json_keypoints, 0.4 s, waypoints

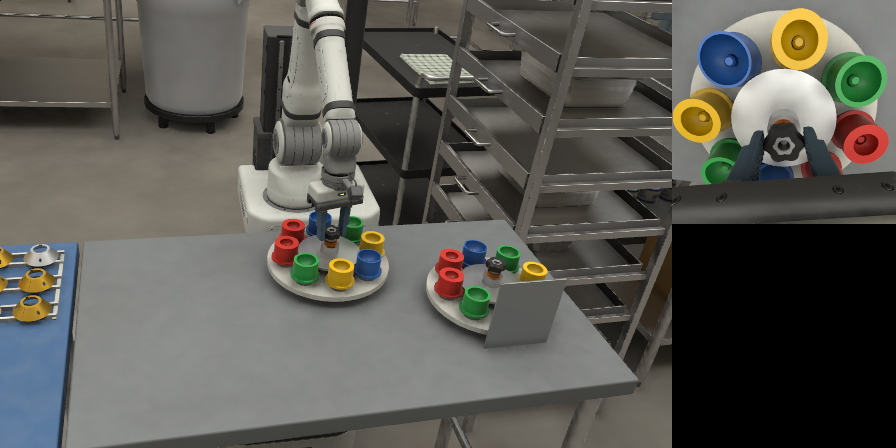R 396 20 103, 0 0 -100, 27 -96 0, 41. Base. Camera 1642 -316 912, -82 23 -52, 21 97 10
{"arm": {"points": [395.9, 20.6, 223.3, 387.7, 49.5, 103.2, 404.3, -8.8, 103.3]}, "base": [0.0, 0.0, 0.000]}

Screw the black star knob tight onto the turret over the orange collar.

{"arm": {"points": [396.9, 20.6, 223.5, 387.0, 54.2, 103.4, 406.5, -13.5, 103.5]}, "base": [0.1, 0.0, 0.000]}
